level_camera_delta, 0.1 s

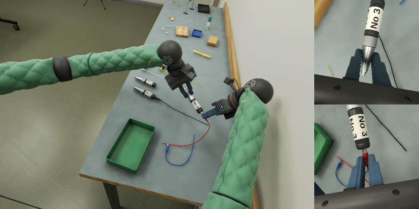R 248 550 464, -51 84 19, 78 36 51, 8. L 182 536 569, 50 87 -4, -82 45 -35, 19. Camera 663, 7 73 67, 100 -9 0

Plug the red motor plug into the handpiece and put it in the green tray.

R499500503500500500492 L500499500500500500481
